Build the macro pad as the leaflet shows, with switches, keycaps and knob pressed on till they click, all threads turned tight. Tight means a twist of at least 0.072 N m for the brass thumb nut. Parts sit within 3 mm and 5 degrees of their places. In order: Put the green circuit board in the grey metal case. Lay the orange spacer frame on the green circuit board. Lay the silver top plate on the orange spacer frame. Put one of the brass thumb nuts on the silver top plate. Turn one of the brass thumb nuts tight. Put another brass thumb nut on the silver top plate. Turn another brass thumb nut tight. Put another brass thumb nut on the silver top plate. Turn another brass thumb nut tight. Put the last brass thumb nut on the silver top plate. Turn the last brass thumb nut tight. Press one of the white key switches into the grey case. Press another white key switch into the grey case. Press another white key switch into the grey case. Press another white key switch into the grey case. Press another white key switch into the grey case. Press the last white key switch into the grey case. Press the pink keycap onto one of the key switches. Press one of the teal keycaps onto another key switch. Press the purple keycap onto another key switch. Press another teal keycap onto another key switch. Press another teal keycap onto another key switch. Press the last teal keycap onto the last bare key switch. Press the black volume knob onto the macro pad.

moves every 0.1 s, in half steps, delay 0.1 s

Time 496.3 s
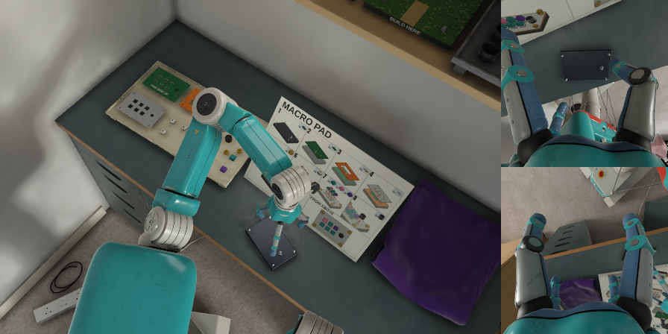C561 R532745276499600500513500599126t500427623i572500623m500572623r428500623e493706217 L529775360500600500599500485082t500550623i596500609m500454623r404500609e486730417

L483574488498410499500i501500499r499500499e499508504
L485564489498422499500m500480502
L488544490500442500500
L493524496500466500500
L496510499500484500500
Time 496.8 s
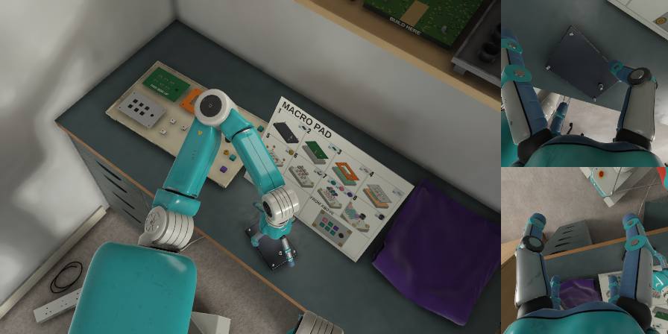C561 R532745276499600500513500599126t500427623i572500623m500572623r428500623e493706217 L525792357499600500586500551088t500551623i596500608m500449623r404500608e487733418

hold
hold
hold
hold
hold
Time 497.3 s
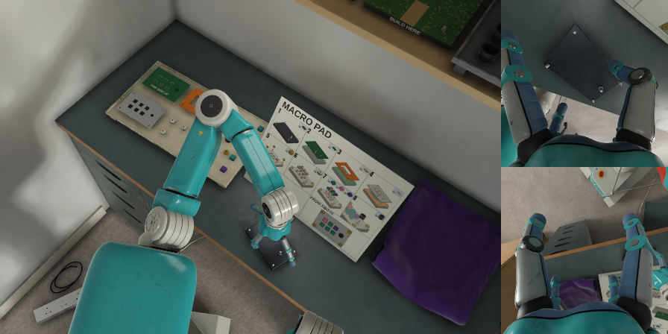C561 R532745276499600500513500599126t500427623i572500623m500572623r428500623e493706217 L525793357499600500584500554089t500551623i596500608m500449623r404500608e487733418

L497494501
hold
L498494499
hold
hold
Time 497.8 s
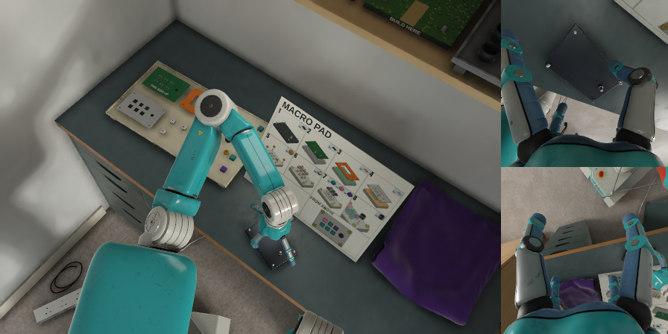C561 R532745276499600500513500599126t500427623i572500623m500572623r428500623e493706217 L525792357499600500584500554089t500551623i596500608m500449623r404500608e487733418

hold
R497494501
R497492501e509506497 L500500500
R497488501e516508495
R498486499e514506494
R498482499e511500497 L497498501e499482497
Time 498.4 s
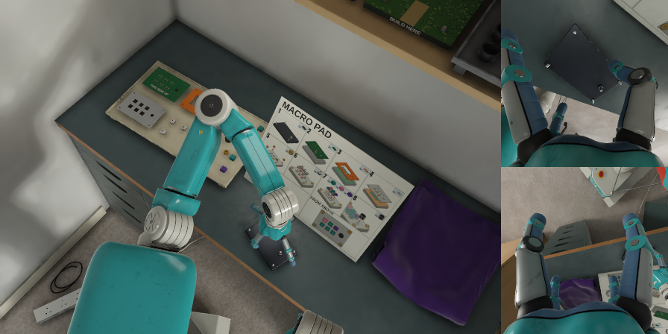C561 R532744276499600500513500599126t500427623i572500623m500572623r428500623e495707216 L525792357500600500584500554089t500551623i596500608m500449623r404500608e487732418

R498478499e509496499 Le499478497
R497474501e508492501 L498498499e501476496
R497474501e506490500 Le503474497
R497472501e506486500 Le503470497
R498468499e504484501 Le504468495
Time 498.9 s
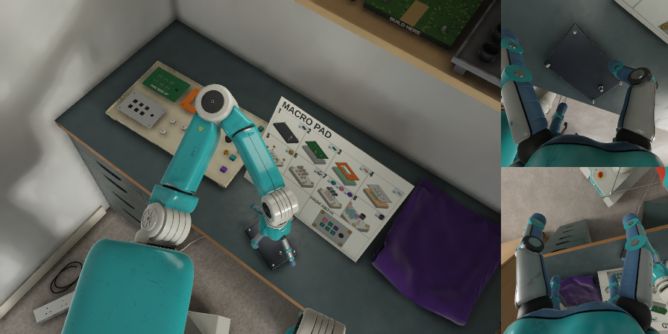C561 R532739276499600500514500599126t500427623i572500623m500572623r428500623e497706216 L525793357499600500584500554089t500551623i596500608m500449623r404500608e487726417

R498464499e504480501 Le506466494
R497464501e504478501 Le506464494
R497462501e503476503 Le509460492
R498460499e503474503 Le509460490
R500456500e501472504 Le512460489
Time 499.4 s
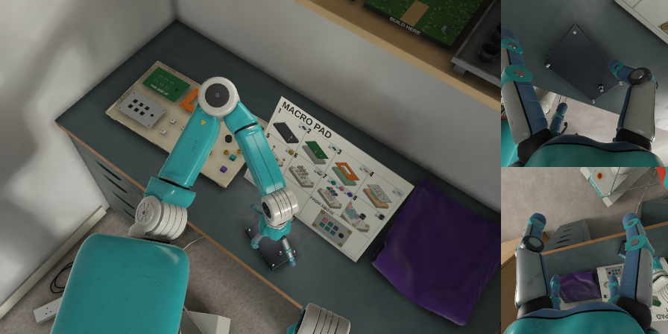C561 R532730276499600500513500599126t500427623i572500623m500572623r428500623e498700217 L525793357499600500584501554089t500551623i596500608m500449623r404500608e489716415

R498456499e501472504 Le514462490
R498456499e501470504 Le514462490
R497454501e500470506 Le514462490
R497452501e499470508 L497498501e516464488
R499450502e499468508 Le516466488
